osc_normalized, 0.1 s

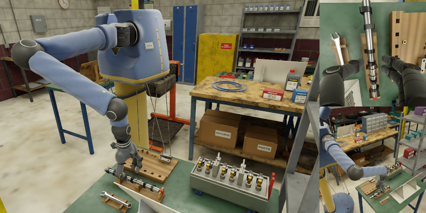R 515 -612 80, -4 13 -99, -6 99 13, 45, tips 0 -34 176, 15 33 178, -15 33 178. Camera 1124 -1098 763, -59 70 -41, 77 64 -2

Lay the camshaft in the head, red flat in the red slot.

[-0.008, 0.002, -0.030, 0.002, 0.001, 0.014, 0.41, 0.000, 0.000, 0.000, 0.000, 0.000, 0.000, 0.000, 0.000, 0.000]
